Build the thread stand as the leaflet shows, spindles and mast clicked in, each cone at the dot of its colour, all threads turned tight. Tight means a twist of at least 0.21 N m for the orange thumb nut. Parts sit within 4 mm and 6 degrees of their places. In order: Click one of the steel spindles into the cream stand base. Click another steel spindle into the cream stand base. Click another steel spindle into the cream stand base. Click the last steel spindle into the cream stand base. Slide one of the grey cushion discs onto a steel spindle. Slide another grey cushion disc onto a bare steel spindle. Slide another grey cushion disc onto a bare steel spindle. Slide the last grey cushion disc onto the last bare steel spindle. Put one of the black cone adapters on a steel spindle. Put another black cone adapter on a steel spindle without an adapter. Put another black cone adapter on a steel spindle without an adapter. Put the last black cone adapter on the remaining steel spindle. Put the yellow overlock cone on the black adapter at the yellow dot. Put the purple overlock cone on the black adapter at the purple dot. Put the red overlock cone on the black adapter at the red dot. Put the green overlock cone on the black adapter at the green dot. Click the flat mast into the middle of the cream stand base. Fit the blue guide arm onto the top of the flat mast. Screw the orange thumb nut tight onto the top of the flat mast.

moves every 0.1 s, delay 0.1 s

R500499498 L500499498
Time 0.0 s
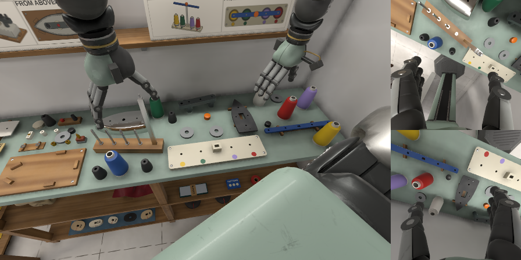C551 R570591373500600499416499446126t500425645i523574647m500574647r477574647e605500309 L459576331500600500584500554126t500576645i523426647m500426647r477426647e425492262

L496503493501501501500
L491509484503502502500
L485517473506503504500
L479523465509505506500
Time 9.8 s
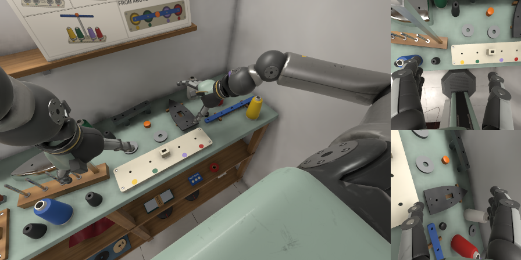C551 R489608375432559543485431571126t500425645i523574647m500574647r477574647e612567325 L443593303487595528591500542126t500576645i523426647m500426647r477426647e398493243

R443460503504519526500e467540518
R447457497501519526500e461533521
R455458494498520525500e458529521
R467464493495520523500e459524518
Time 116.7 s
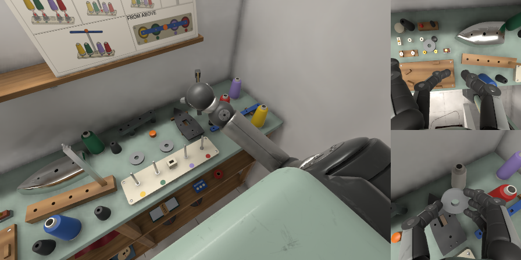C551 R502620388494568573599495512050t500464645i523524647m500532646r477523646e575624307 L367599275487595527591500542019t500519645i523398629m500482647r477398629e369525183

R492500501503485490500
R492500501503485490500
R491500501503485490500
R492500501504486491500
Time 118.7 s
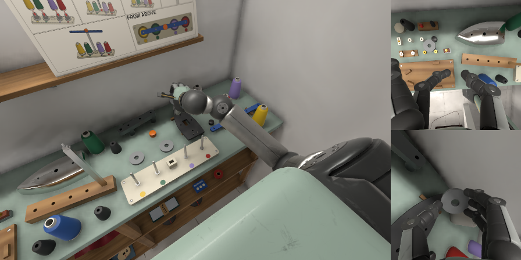C551 R482620391466556575512423563050t500464645i523524647m500532646r477523646e574622311 L367599275487595527591500542019t500519645i523398629m500482647r477398629e369525182

R492500501507487490500e512483516
R493500501507488491500e510485514
R496500501504493495500
hold
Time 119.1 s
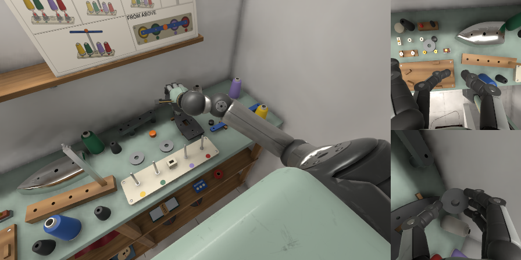C551 R478621392460554574490417555050t500464645i523524647m500532646r477523646e580615318 L367599275487595527591500542019t500519645i523398629m500482647r477398629e369525182

hold
R501500498500500500500
hold
hold
R501499500
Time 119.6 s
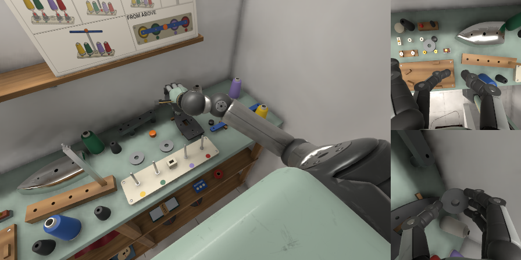C551 R478621392460554574489417555050t500464645i523524647m500532646r477523646e580614318 L367599275487595527591500542019t500519645i523398629m500482647r477398629e369525182

Re506487511
R501498500501500500500e512475521
Re512470524
Re509471521
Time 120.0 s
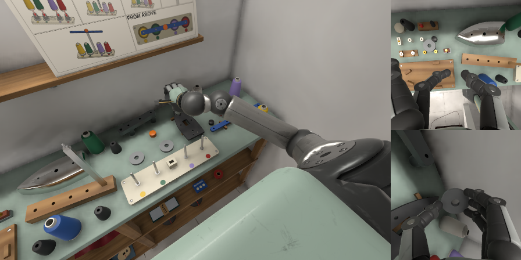C551 R477621392460554575489417554050t500464645i523524647m500532646r477523646e584606325 L367599275487595527591500542019t500519645i523398629m500482647r477398629e369525182

Re507470520
Re505471519
R502500500e504472517
Re502473515
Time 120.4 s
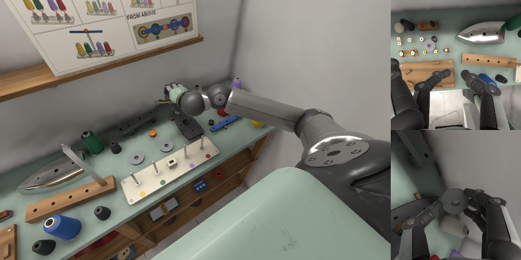C551 R477621392460554575489417554050t500464645i523524647m500532646r477523646e587596331 L367599275487595527591500542019t500519645i523398629m500482647r477398629e369525182

Re501474514
Re499473514
R501498500e497475512
Re498476511
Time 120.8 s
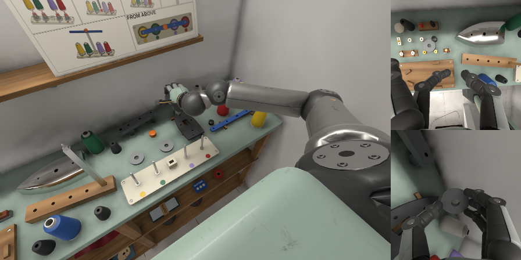C551 R477621392460554574489417554050t500464645i523524647m500532646r477523646e588584338 L367599275487595527591500542019t500519645i523398629m500482647r477398629e369525182

Re497477510
Re496477510
R501499499e495477509
Re494477508
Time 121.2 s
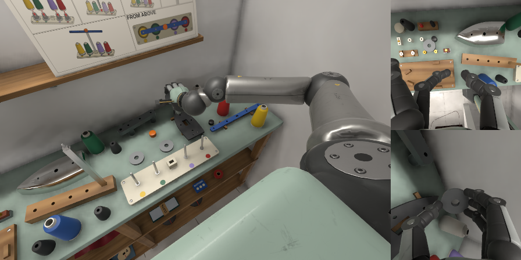C551 R477621392460554574489417554050t500464645i523524647m500532646r477523646e587573342 L367599275487595527591500542019t500519645i523398629m500482647r477398629e369525182

Ri500493498e494477508
Re493478507
R501499500e492477507
Re491478506
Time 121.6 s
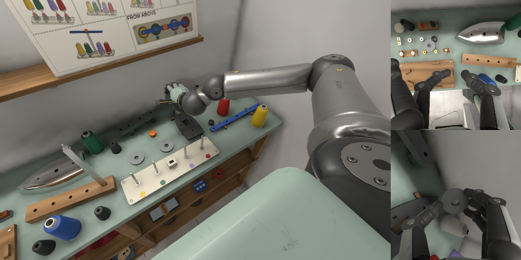C551 R478621392460554574489417555050t500464645i523523646m500532646r477523646e584561346 L367599275487595527591500542019t500519645i523398629m500482647r477398629e369525182

Re490477506
Re489476506
Re487474505
R501499499500501500500e484474506
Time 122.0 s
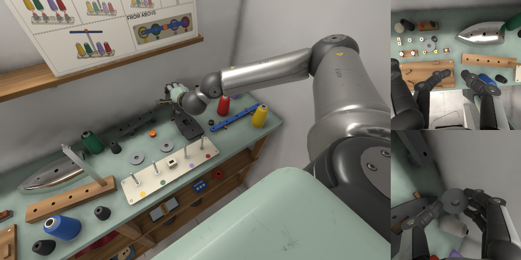C551 R478621392460554574489417555050t500464645i523523646m500532646r477523646e582553347 L367599275487595527591500542019t500519645i523398629m500482647r477398629e369525182

R501498500e483474505
Re488481502
hold
R502500499
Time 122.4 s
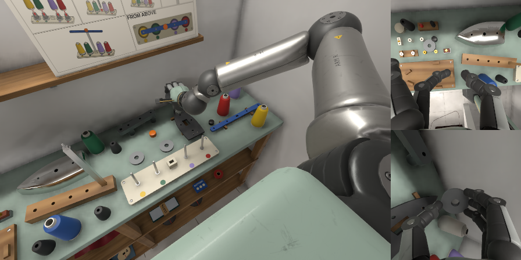C551 R478621392460554574489417555050t500464645i523523646m500532646r477523646e577543349 L367599275487595527591500542019t500519645i523398629m500482647r477398629e370525182

hold
hold
R507498489497497498500e511502496
R513497478494494496500e521503493
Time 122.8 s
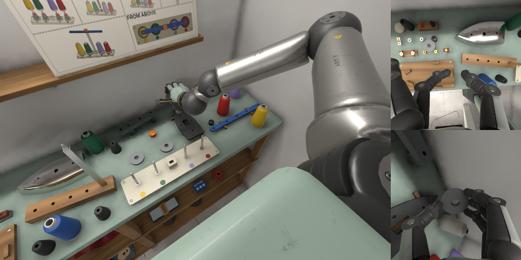C551 R478621391460555574488417555050t500464645i523523646m500532646r477523646e576543349 L367599275487595527591500542019t500519645i523398629m500482647r477398629e369525182

R517495472492492493500e520497492
R517493470490490491500e515489493
R516492470489490489500
R515492473489490488500
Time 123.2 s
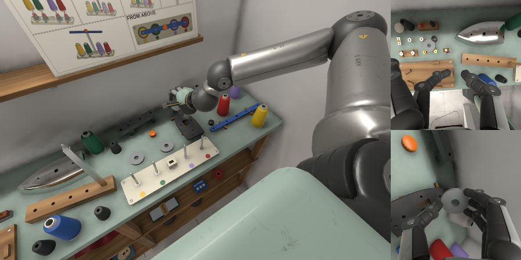C551 R486619378459570558469429563050t500464645i523523646m500532646r477522646e586540345 L367599275487595527591500542019t500519645i523398629m500482647r477398629e369525182

R514492475490491488500
R514492477490491488500
R514492478489491488500
R514493480488492488500
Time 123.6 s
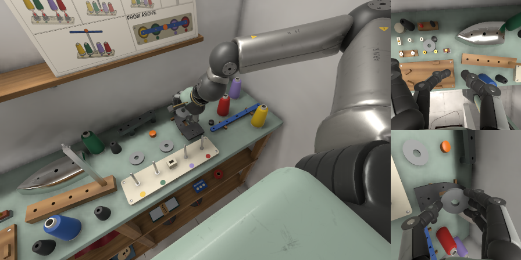C551 R491616368464583544451444566050t500464645i523523646m500532646r477522646e588536343 L367599275487595527591500542019t500519645i523398629m500482647r477398629e369525182

R514494481488492488500
R514495481489492488500e494485500
R516497480488492488500
R517498479488492488500e491485500
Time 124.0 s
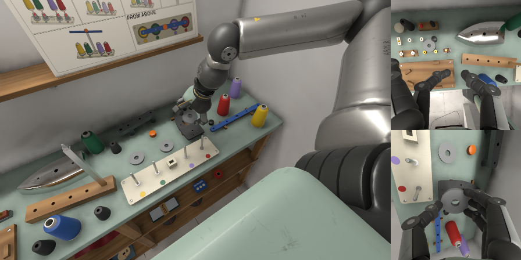C551 R498615359476594525435465567050t500464645i523523646m500532646r477522646e587531343 L367599275487595527591500542019t500519645i523398629m500482647r477398629e369525182

R517500479489491488500
R519503479489491488500
R519508480490492489500
R517511483493494491500
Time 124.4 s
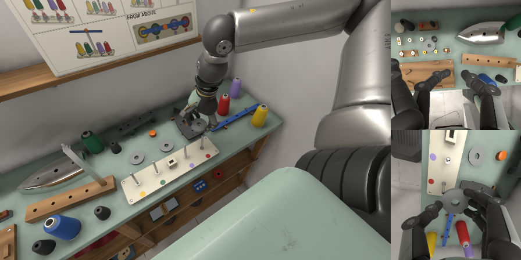C551 R507616349492600506421490561050t500464645i523523646m500532646r477522646e583527343 L367599275487595527591500542019t500519645i523398629m500482647r477398629e369525182

R511510489496496494500
R505506495498498497500
hold
hold
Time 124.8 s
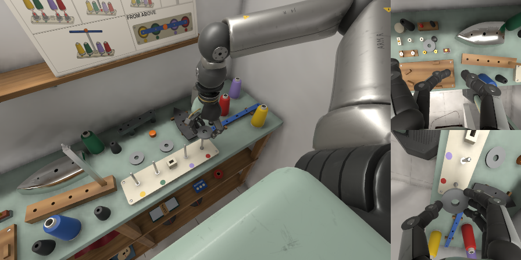C551 R510619346498600502419497558050t500464645i523523646m500532646r477522646e582527344 L367599275487595527591500542019t500519645i523398629m500482647r477398629e369525182

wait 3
R497503498
R494507497500500499500
R495513498
R498519499e491505505
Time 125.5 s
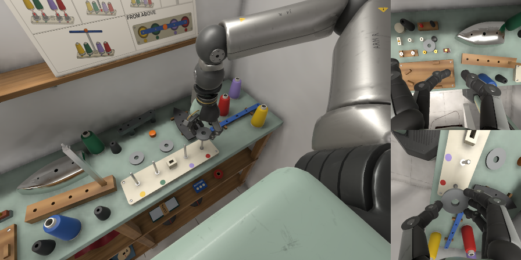C551 R508621346499600501419498558050t500464645i523523646m500532646r477522646e579527345 L367599275487595527591500542019t500519645i523398629m500482647r477398629e369525182

R501523499e494507504
R501523499
R501524499
R501523500
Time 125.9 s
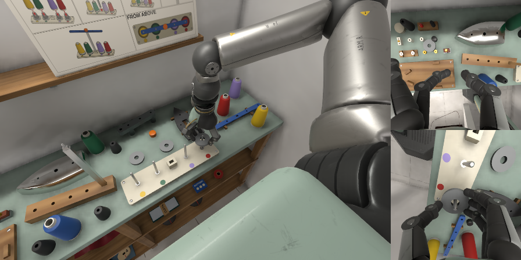C551 R508630346499600501419499558050t500464645i523523646m500532646r477522646e576530347 L367599275487595527591500542019t500519645i523398629m500482647r477398629e369525182

R501520500
R501517499
R501513499
R501509500
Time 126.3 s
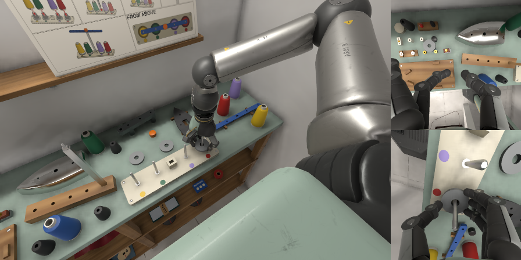C551 R508640346499600501419499558050t500464645i523523646m500532646r477522646e574535349 L367599275487595527591500542019t500519645i523398629m500482647r477398629e369525182

R501506499
R500503499
hold
hold
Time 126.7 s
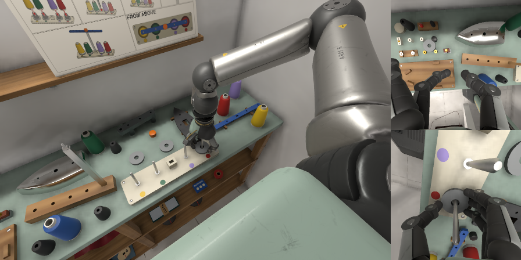C551 R508643346499600501419498558050t500464645i523523646m500532646r477522646e574537349 L367599275487595527591500542019t500519645i523398629m500482647r477398629e369525182

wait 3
Rt500506499i500497499m500497500r500498500
Rt500499500i500499500m500499500r500499500
Ri500501500m500501500r500501500
R501499500
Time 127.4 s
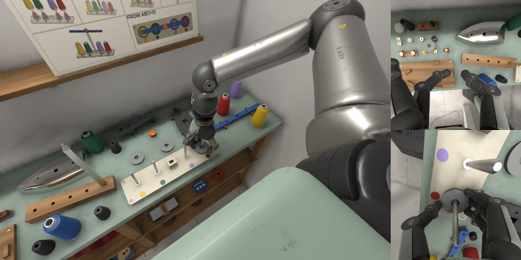C551 R508643346499600501419498558052t500463645i523524647m500533647r477523647e574537349 L367599275487595527591500542019t500519645i523398629m500482647r477398629e369525182

Rt500499500i500501500m500501500r500501500
R501499499i500502500m500502500r500502500
Rt500495500i500506500m500505500r500506500
R501497499t500499500i500504500m500502500r500505500
